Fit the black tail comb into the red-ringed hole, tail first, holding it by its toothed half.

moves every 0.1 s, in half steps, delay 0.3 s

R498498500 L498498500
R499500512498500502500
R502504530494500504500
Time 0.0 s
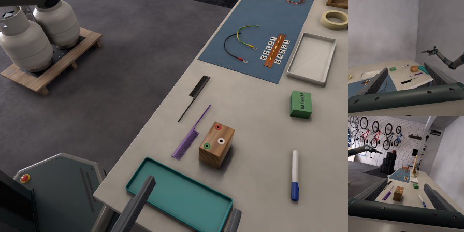C552 R503596283542507591591493459128e405639223 L474576458553507416417483446128e368610486

R506510562488502505500
R510516597481502511500
R513524621475502513500
R514526635471502516500
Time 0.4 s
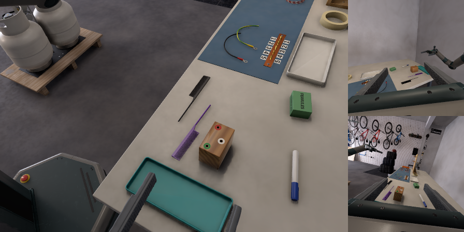C552 R503596287542510590591493459128e406638223 L474576457553507416417483446128e368609486

R514530639469504516500
R514530639469504518500e601430490
R514532635467504518500e614430505
R515532631467504518500
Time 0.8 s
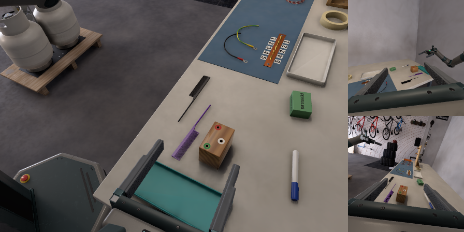C552 R506601307541526587591495459128e415631219 L474576458553507416417483446128e368609486

R513532623467504516460
R511532615467504516460e628464575
R512532613467504518460e626486607 L496498500
R511534619465504520463e628494636
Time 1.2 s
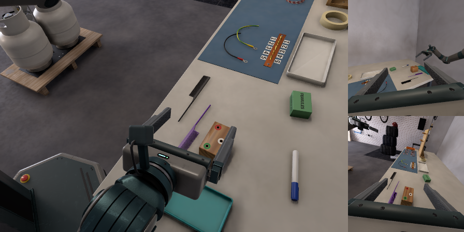C552 R508606329539545580591496458119e434620222 L474576458553507416417483446128e368609486

R513538625463504522500e629488658
R513540627459504522500e624480671
R511540623457504524500e612474679
R507542617455504523500
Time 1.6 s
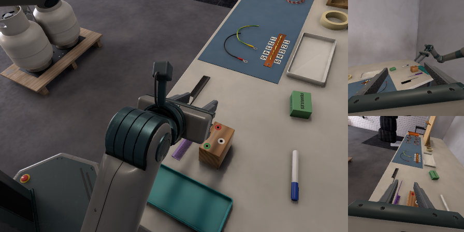C552 R510613348534564569590498457052e453618240 L474576457553507416417483446128e368609487

R506542609455504523500
R504544598455504523500
R503544590455504523500e560432646
R501544580454504525500e555414629
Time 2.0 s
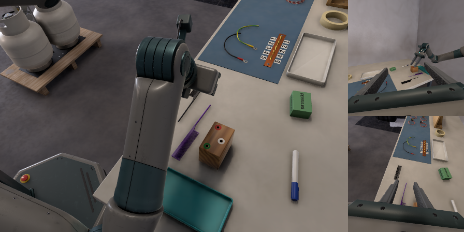C552 R512620367525582551590500456052e469614268 L474576458553507416417483446128e367610487

R500544570455506523500e548402615
R501542558457506524500e539400616
R499542548457506524500e527404616
R498542538457504524500e517410619
